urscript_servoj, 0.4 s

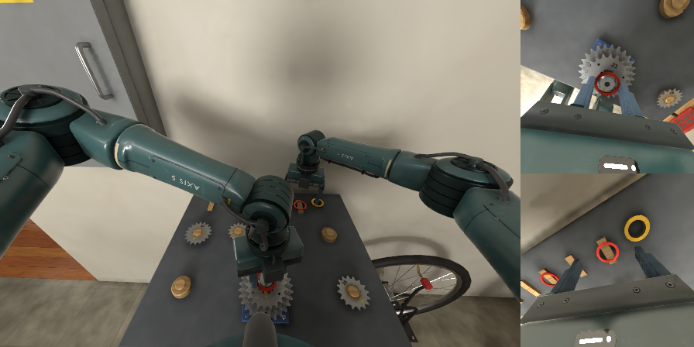R joints 86 22 -94 63 -90 83 -122, 582 -144 47, 0 0 -100, -29 -96 0, 94. L joints 106 11 -105 119 -81 72 -62, 294 -13 95, 0 0 -100, 23 -97 0, 43. Torso joints 416. Base. Head 0 35. Camera 117 0 480, 81 0 -58, 0 -100 0
servoj([1.5045, 0.3819, -1.6446, 1.0991, -1.5788, 1.4508, -2.1288]) # right
rq_move(37) # right
servoj([1.8550, 0.1962, -1.8331, 2.0807, -1.4165, 1.2558, -1.0883]) # left
rq_move(156) # left
set_torso([0.416])
set_base([0.000, 0.000, 0.0000])
set_head([-0.0001, 0.6191])

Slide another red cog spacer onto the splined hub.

servoj([1.8318, 0.1887, -1.8581, 2.0791, -1.4516, 1.2384, -1.0784]) # left
rq_move(189) # left
set_base([0.000, 0.000, 0.0001])
set_head([-0.0014, 0.6195])
